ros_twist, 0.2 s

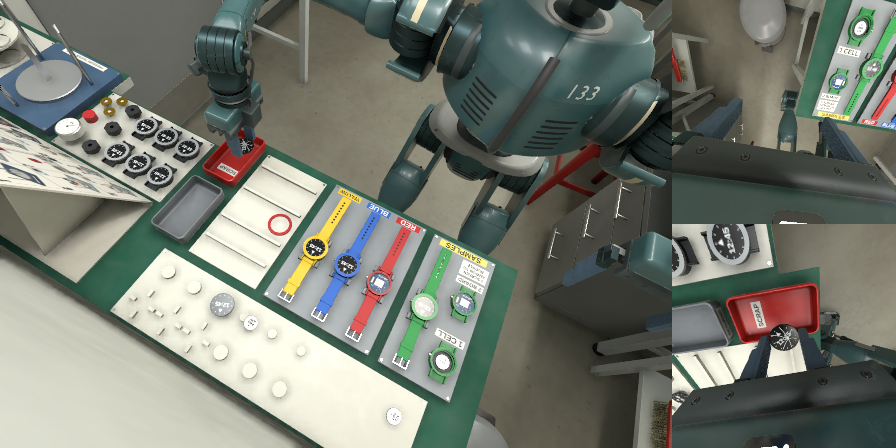R 339 -430 58, -1 0 -100, -99 -11 1, 40. L 343 232 179, 0 0 -100, 0 -100 0, 110. Base. Camera 676 -68 622, -44 -17 -88, -51 85 9

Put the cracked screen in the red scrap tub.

right_twist: {linear: {x: -0.019, y: -0.077, z: -0.039}, angular: {x: -0.01, y: 0.01, z: -0.29}}
right_gripper: {position: 0.037}
left_twist: {linear: {x: 0.000, y: 0.000, z: 0.000}, angular: {x: 0.00, y: 0.00, z: 0.00}}
left_gripper: {position: 0.110}
cmd_vel: {linear: {x: 0.000, y: 0.000}, angular: {z: 0.00}}
